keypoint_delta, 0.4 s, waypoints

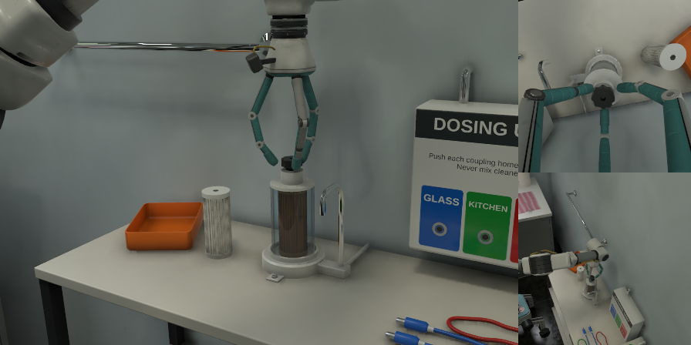R 46 261 950, 0 100 0, -27 0 96, 42, tips 0 -26 200, 24 14 200, -24 14 200. Base. Camera 456, -1 28 96, 100 3 0

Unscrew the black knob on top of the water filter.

R500502500497500512504500487t500502500i493496500m508496500 B500500500
